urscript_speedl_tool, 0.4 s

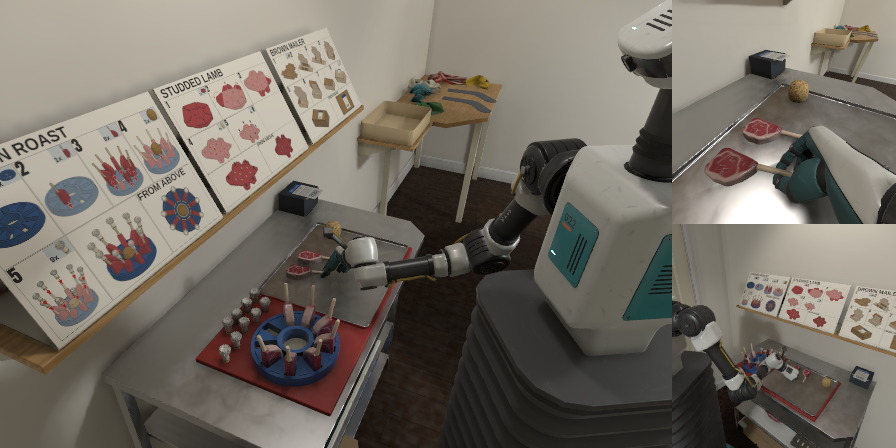R -8 851 1047, -55 83 4, 20 9 98, 0, tips 15 37 124, 18 55 126, 7 44 69, -10 40 61, -21 40 55. Base. Camera 884, 2 54 84, 100 -3 0

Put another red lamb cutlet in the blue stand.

speedl(in_tool([0.069, 0.000, -0.056, 0.20, 0.00, 0.19]), a=5)
rq_move(255)
set_thumb([-0.002, -0.027, 0.009])
set_index([-0.006, 0.025, 0.010])
set_middle([0.000, 0.000, -0.007])
set_ring([0.000, 0.006, -0.002])
set_little([0.000, 0.001, -0.002])
set_base([0.000, 0.000, 0.000])
